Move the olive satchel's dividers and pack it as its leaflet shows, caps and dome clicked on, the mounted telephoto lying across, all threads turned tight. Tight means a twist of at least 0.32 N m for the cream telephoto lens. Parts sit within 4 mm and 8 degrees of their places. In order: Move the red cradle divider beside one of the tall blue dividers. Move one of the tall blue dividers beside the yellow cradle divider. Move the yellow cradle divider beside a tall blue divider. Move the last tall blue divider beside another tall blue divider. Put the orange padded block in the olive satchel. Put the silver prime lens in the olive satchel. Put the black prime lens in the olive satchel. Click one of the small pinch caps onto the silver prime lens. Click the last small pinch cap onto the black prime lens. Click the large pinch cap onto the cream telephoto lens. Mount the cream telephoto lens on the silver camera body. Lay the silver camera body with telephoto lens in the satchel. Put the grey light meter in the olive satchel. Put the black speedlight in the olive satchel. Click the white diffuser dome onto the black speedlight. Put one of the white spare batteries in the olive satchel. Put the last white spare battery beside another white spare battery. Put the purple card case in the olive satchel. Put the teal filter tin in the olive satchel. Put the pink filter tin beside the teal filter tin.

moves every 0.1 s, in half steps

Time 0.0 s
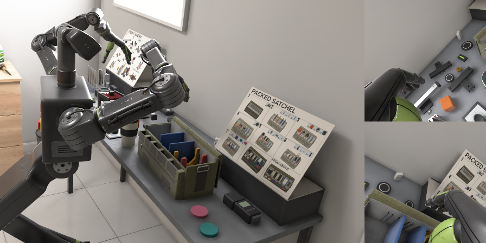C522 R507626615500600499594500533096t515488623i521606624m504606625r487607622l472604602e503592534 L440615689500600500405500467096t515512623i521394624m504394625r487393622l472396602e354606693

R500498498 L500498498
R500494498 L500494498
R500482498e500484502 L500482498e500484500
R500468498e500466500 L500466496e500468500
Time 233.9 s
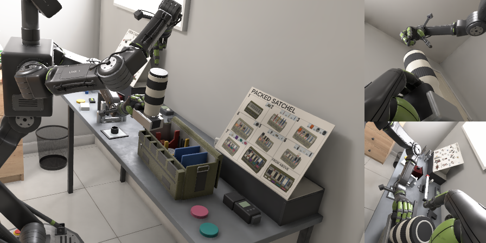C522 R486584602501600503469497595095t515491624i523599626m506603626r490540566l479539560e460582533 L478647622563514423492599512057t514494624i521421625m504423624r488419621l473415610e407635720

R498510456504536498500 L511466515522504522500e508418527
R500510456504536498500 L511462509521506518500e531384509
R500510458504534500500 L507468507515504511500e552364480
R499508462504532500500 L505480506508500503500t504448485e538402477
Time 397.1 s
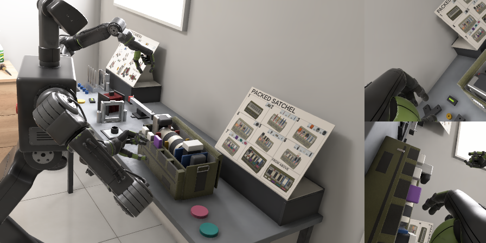C522 R486665569596524514492474596075t515502625i523593626m506592625r490541566l478539559e487655477 L477613661518598502402518488014t515474624i515432625m506457574r490460566l478461559e380604681

R505512444517526517500i500501500e472520474
R511514447519526518500e474516474
R514514449518526520500e476512476
R518512451516528519500e478510476
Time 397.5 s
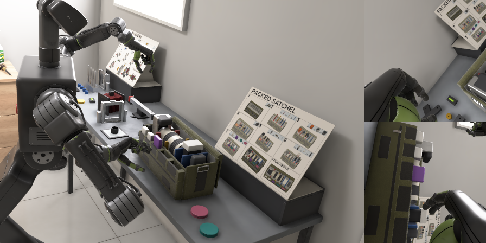C522 R489668557593537500515462591078t515500625i524593626m506593625r490541566l478539559e482658471 L477613661518598502402518488014t515474624i515432625m506457574r490460566l478461559e380604681

R518512451516526519500e480506476
R518514451518526520500e482502474
R520514452518526520500e484500475
R522512454519526518500e486498475
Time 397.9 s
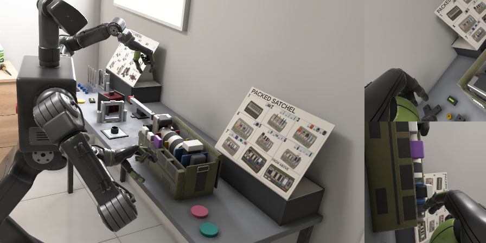C522 R493672547585552488539455580078t515500625i524593626m506593625r490541566l478539559e478658465 L477613661518598502402518488014t515474624i515432625m506457574r490460566l478461559e380604681

R522512454517526517500e486496475
R524512454516526519500e488492475
R530512456518526520500e492488475
R536514459518526520500
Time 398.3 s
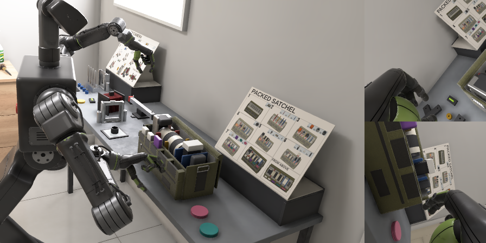C522 R499676537573565481560452564078t515500625i524593626m506593625r490541566l478539559e475656459 L477613661518598502402518488014t515474624i515432625m506457574r490460566l478461559e380604681

R539512461516526519500
R541512463516526519500
R543512464518526520500
R543512464518526520500
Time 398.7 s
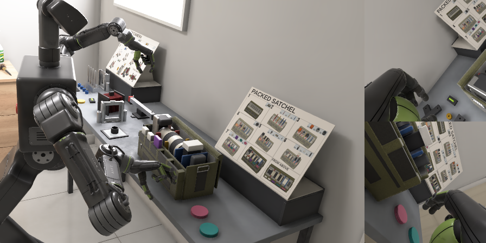C522 R508679529558578477578456545078t515500625i524593626m506593625r490541566l478539559e474653454 L477613661518598502402518488014t515474624i515432625m506457574r490460566l478461559e380604681

R543512462518524520500
R543514464516524519500e502476480
R545514464516526519500e505476484
R549512466519526518500
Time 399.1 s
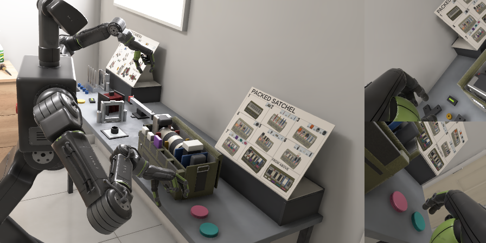C522 R517683522541589478590464523078t515500625i524593626m506593625r490541566l478539559e475648450 L477613661518598502402518488014t515474624i515432625m506457574r490460566l478461559e380604681

R553512468519526518500
R559514471518526520500
R562512475518524520500
R562512475516524519500
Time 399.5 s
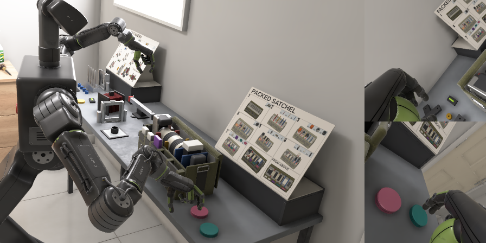C522 R530687516523596484597476501078t515500625i524593626m506593625r490541566l478539559e475645448 L477613661518598502402518488014t515474624i515432625m506457574r490460566l478461559e380604681

R562512473517526517500
R562514473519526518500
R562514473518526520500e517492511
R562514473518524520500
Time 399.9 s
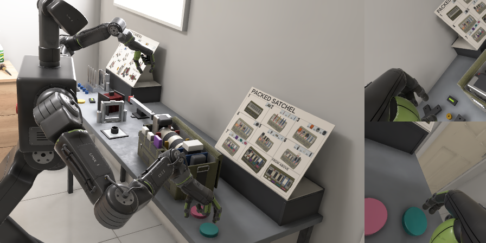C522 R543690511507600494598492480078t515500625i524593626m506593625r490541566l478539559e478644450 L477613661517598502402518488014t515474624i515432625m506457574r490460566l478461559e380604681

R556512477517522515500
R533508485509514509500
hold
hold
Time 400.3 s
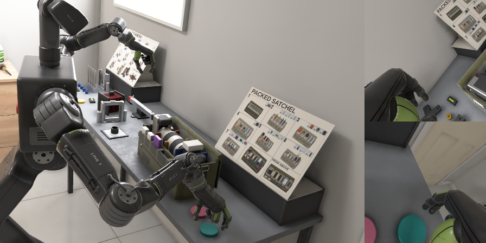C522 R549692509500600500596500471078t515500625i524593626m506593625r490541566l478539559e481644453 L477613661517598502402518488014t515474624i515432625m506457574r490460566l478461559e380604681

R498496500500500500500
hold
hold
hold
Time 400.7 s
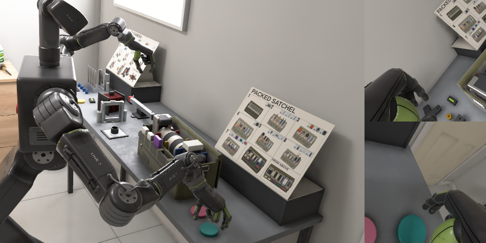C522 R549692509500600500596500471078t515500625i524593626m506593625r490541566l478539559e481644453 L477613661518598502402518488014t515474624i515432625m506457574r490460566l478461559e380604681

hold
R500518500
R502536504500500498500
R502538504
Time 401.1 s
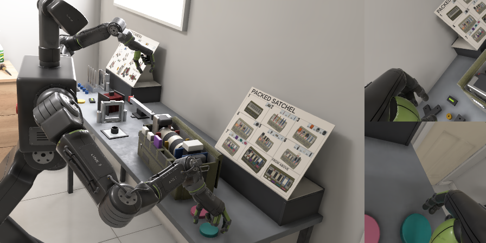C522 R549697510500600500596500471078t515500625i524593626m506593625r490541566l478539559e480646454 L477613661517598502402518488014t515474624i515432625m506457574r490460566l478461559e380604681

R500528500
R498514498
hold
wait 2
Rt500503500i500496500m500495500
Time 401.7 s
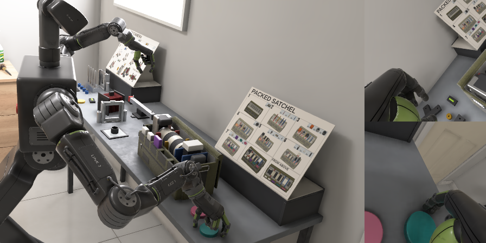C522 R550700510501600500596499471078t515500625i524593626m506593625r490541566l478539559e480647454 L477613661517598502402518488014t515474624i515432625m506457574r490460566l478461559e380604681

hold
Rt500503500i500496500m500495500
Rt500503500i500496500m500495500
Rt500503500i500496500m500495500
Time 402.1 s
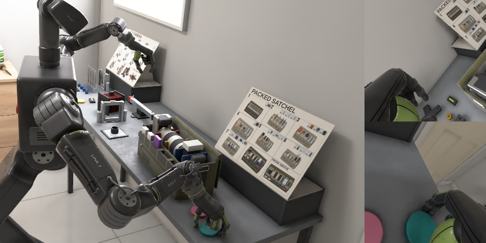C522 R550700510501600500596499471069t515504625i524588626m506587625r490541566l478539559e480647454 L477613661517598502402518488014t515474624i515432625m506457574r490460566l478461559e380604681

Rt500503500i500496500m500495500
Rt500503500i500496500m501495500
Rt500503500i500496500m501495500
Rt500503500i500496500m500495500
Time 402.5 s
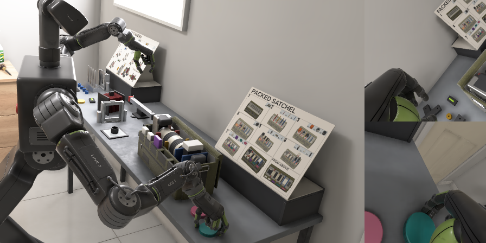C522 R550700510501600500596499471060t515507625i524583626m507581625r490541566l478539559e480647454 L477613661517598502402518488014t515474624i515432625m506457574r490460566l478461559e380604681

Rt500504500i500495500m500499500
Rt500499500i500495500
Rt500500499i500499500m500499500
Rt500509499i500497499m500495499r500500499l500500499
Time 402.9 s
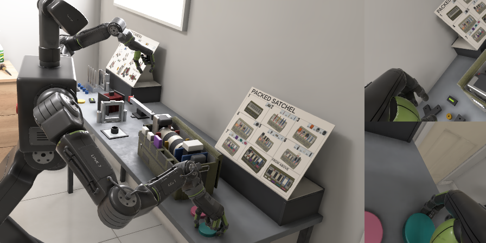C522 R550700510501600500596499471059t515506624i524580626m506580625r490541566l478539559e480647454 L477613661517598502402518488014t515474624i515432625m506457574r490460566l478461559e380604681

Rt501518499i499494499m500492498r500500497l501500497
Rt501522499i499491499m500490498
Rr500500497
Rt501522498i499488499m499488498r500500497l501500498
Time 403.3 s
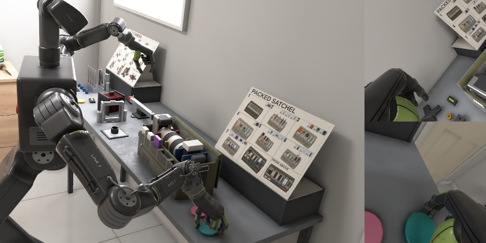C522 R550700510501600500596500471055t515510625i524580625m507579625r490541562l479539556e480647454 L477613661517598502402518488014t515474624i515432625m506457574r490460566l478461559e380604681

Rl500500498
Rr500500497l500500498
Rm500488497l500500498
Rr500501497l500501498
R496486500
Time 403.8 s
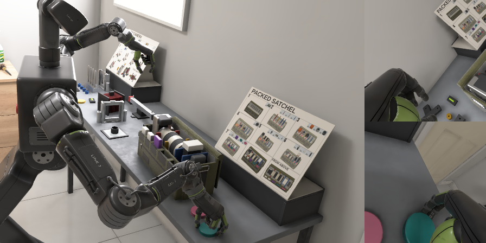C522 R549700510500600500596500471055t515509625i524580625m506579625r490541558l479540553e480647454 L477613661517598502402518488014t515474624i515432625m506457574r490460566l478461559e380604681

R490462501498496496500
R475450506493490489500r500501498l500501498
R457460512487482483500
R442472517484476481500
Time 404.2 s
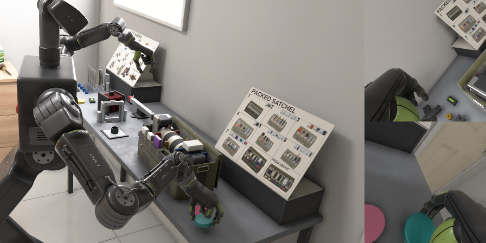C522 R543691512510599494598489481055t515509625i524580625m506579625r490542556l478541551e479645451 L477613661517598502402518488014t515474624i515432625m506457574r490460566l478461559e380604681

R438478517484476479500e486492479
R440478519484476479500
R440478517484474479500
R440480517484474479500
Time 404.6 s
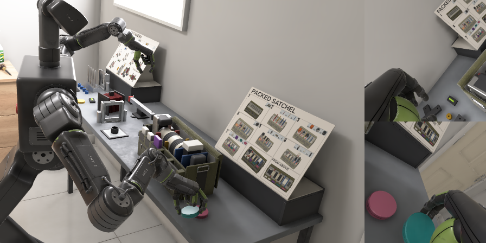C522 R531687516528595486596472503055t515509625i524580625m506579625r490542556l478541551e475644447 L477613661517598502402518488014t515474624i515432625m506457574r490460566l478461559e380604681

R440480517482476476500
R444480519482476476500
R452482524484476479500
R458482527484476479500
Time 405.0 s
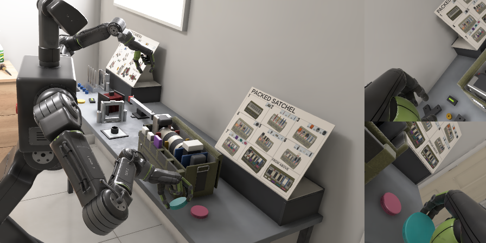C522 R520682520547586481587457524055t515509625i524580625m506579625r490542556l478541551e473646446 L477613661517598502402518488014t515474624i515432625m506457574r490460566l478461559e380604681

R461480529484474479500
R463480529484474479500
R463482529484476479500
R461482529484476479500e501510508
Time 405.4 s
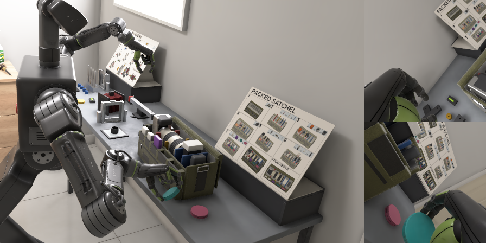C522 R513678527564574481573448545055t515509625i524580625m506579625r490542556l478541551e472649448 L477613661517598502402518488014t515474624i515432625m506457574r490460566l478461559e380604681

R461482529484474479500e503506508
R465480529484474477500
R469480532484476477500
R475482534484476479500
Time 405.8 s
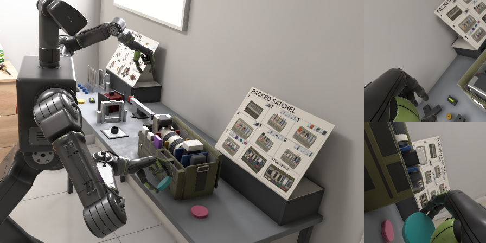C522 R506673534579560486553444564055t515509625i524580625m506579625r490542556l478541551e472651450 L477613661518598502402518488014t515474624i515432625m506457574r490460566l478461559e380604681

R481482539484474479500
R487482539484474479500
R488482541484476479500
R486480541484476477500
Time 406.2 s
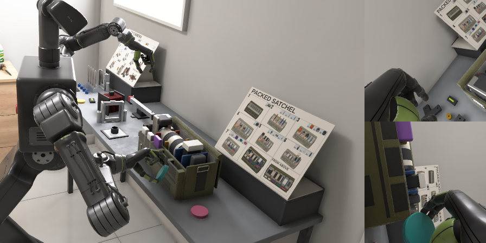C522 R504669544589545495531446579055t515509625i524580625m506579625r490542556l478541551e474652452 L477613661518598502402518488014t515474624i515432625m506457574r490460566l478461559e380604681

R487480539484474477500e517490511
R489480539484474479500
R491482539484474479500
R492482544484474479500
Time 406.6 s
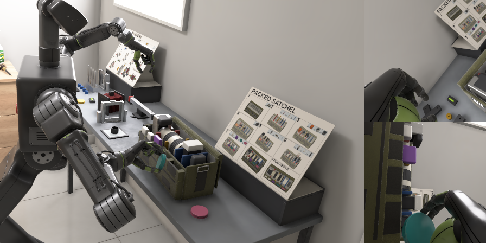C522 R501664553595529509506454589055t515509625i524580625m506579625r490542556l478541551e477651455 L477613661518598502402518488014t515474624i515432625m506457574r490460566l478461559e380604681

R500480548484476479500
R508480551484476479500
R510480551484474479500e535474519
R510480551484474477500
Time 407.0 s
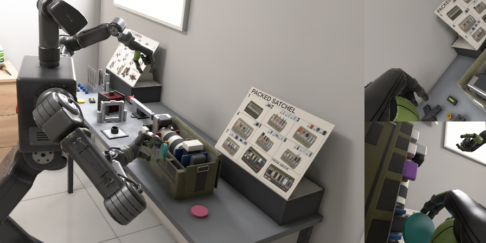C522 R503660565596515524482466592055t515509625i524580625m506579625r490542556l478541551e483647459 L477613661517598502402518488014t515474624i515432625m506457574r490460566l478461559e380604681

R512478551484474477500
R512478553484474479500
R512478553484474479500
R508494545486478481500
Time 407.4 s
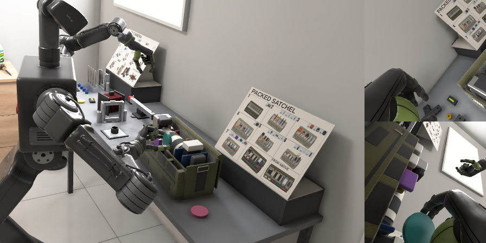C522 R505655578591503540461483590055t515509625i524580625m506579625r490542556l478541551e490642464 L477613661518598502402518488014t515474624i515432625m506457574r490460566l478461559e380604681

R507522533489482485500e514490519
R504530518493488491500
R499516506
hold
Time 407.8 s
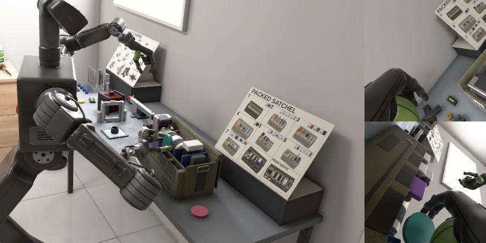C522 R506660582588500547454489588055t515509625i524580625m506579625r490542556l478541551e492641467 L477613661517598502402518488014t515474624i515432625m506457574r490460566l478461559e380604681

hold
hold
R502508500500500502500
R502516502
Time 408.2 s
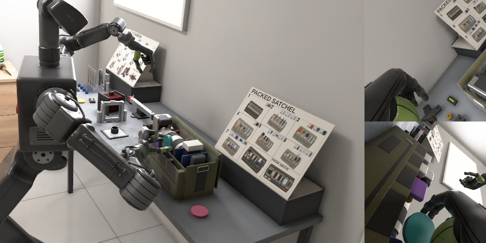C522 R506662583588501547454489588055t515509625i524580625m506579625r490542556l478541551e492641467 L477613661518598502402518488014t515474624i515432625m506457574r490460566l478461559e380604681

R500522500498502502500
R498522498
R498520498500500500500
R498516498
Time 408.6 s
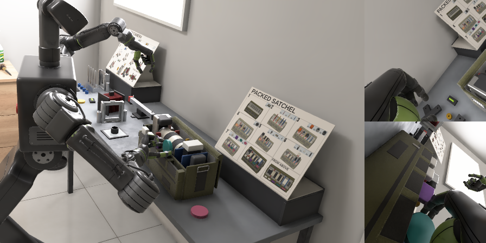C522 R506667583589502546454489588055t515509625i524580625m506579625r490542556l478541551e491644468 L477613661517598502402518488014t515474624i515432625m506457574r490460566l478461559e380604681

R498508498
hold
R500498498
Rt500522497r499501500l500501500
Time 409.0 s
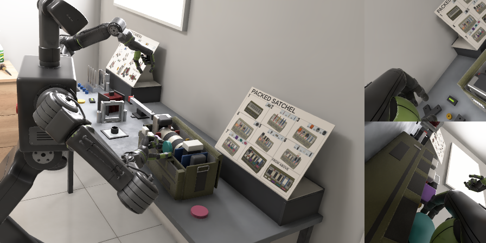C522 R506667583589502546454489588055t515509625i524580625m506579625r490542556l478541551e490645468 L477613661518598502402518488014t515474624i515432625m506457574r490460566l478461559e380604681

hold
hold
hold
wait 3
R498506498
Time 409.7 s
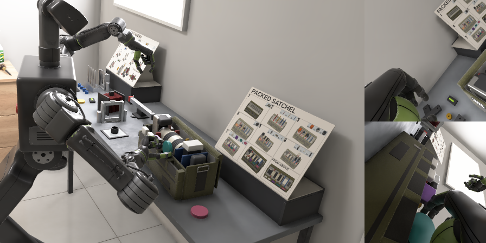C522 R506667583589502546454489588055t515509625i524580625m506579625r489543556l478542551e490645468 L477613661517598502402518488014t515474624i515432625m506457574r490460566l478461559e380604681

R498514498
R498516498
R500512498
R500506498
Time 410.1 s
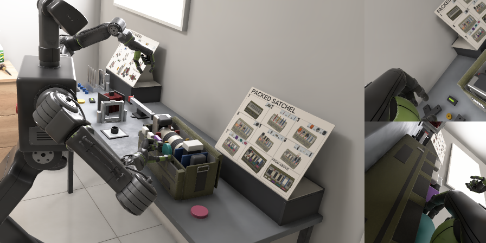C522 R506670583589502546454489588055t514509625i524579625m506579625r489543556l478542551e489646468 L477613661517598502402518488014t515474624i515432625m506457574r490460566l478461559e380604681

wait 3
Rt501516499i499492499m500492498
Rt500505500i500498500m500498500
Rt500499500i500501500m500501500
Rt500497500i500504500m500503500
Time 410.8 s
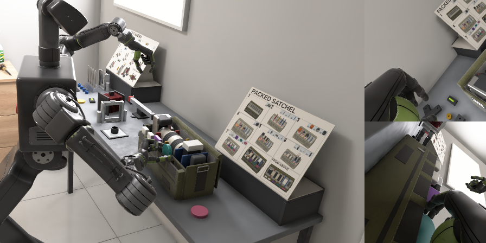C522 R506671583589502546454489588057t514508625i523580626m506580625r489543556l478542551e489646468 L477613661518598502402518488014t515474624i515432625m506457574r490460566l478461559e380604681

Rt500495500i500507500m500507500
Rt501493500i500510500m500511500r500498503l500500503
Ri501510500m500508500r500498506l500499504
Rr500499504l501497506
